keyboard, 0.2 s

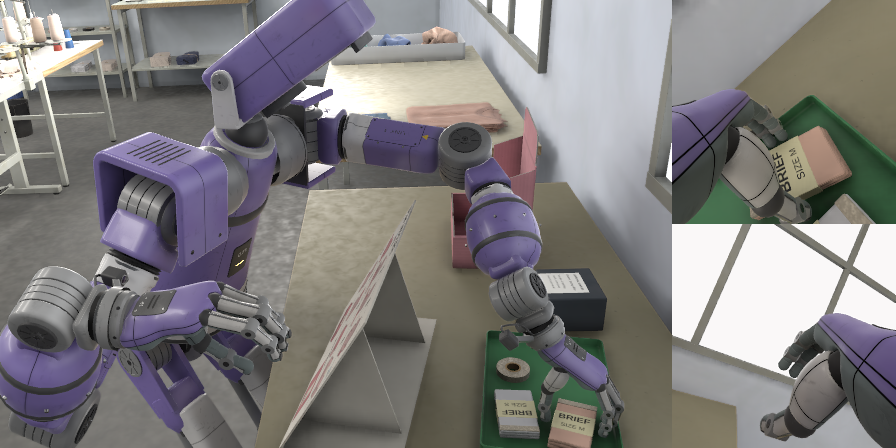R -104 427 601, 73 68 1, 66 -71 -25, 52, tips 15 13 125, 21 80 125, 4 80 126, -13 81 122. L 335 756 836, -3 100 -8, -92 0 40, 71, tips 15 -4 124, 21 -90 125, 4 -90 125, -12 -90 122. Base. Camera 1579, -2 43 90, 100 5 0

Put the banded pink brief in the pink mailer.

L> f1
